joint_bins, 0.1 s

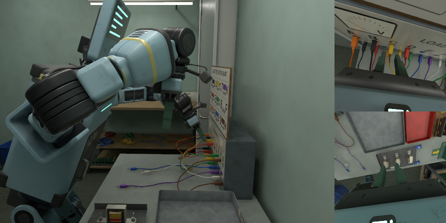R joints 149 61 -96 104 -60 115 -131, 396 -344 349, -12 1 -99, -1 -100 0, 25. L joints 114 47 -93 111 61 -73 68, 576 207 144, 54 -2 -84, -3 -100 1, 25. Torso joints 441. Base. Camera 399 -988 508, 0 98 -19, 100 0 0

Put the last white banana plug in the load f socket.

129 128 128 128 128 129 128 57 133 134 129 138 134 128 123 57 127 128 128 128
